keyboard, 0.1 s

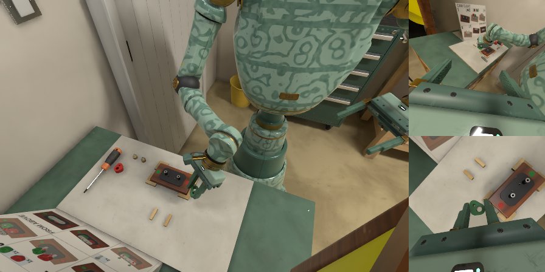R -38 620 315, -45 86 -26, -53 -2 85, 32. L 388 403 368, -90 39 -20, -24 -5 97, 110. Base. Camera 709, -1 75 66, 100 1 0

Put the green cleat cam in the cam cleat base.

R> a15 w20 q8 l1 x32
